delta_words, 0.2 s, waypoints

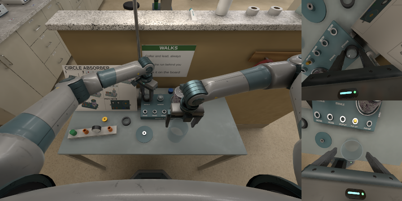R 147 601 269, -1 100 0, 100 1 0, 120. L -25 681 502, 0 100 -1, -79 1 62, 56. Base. Head 0 55. Camera 749, 0 82 57, 100 0 0

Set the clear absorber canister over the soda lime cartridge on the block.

R right 0 L left 1 down 1 near 1 ccw 2 close 7 B500500500
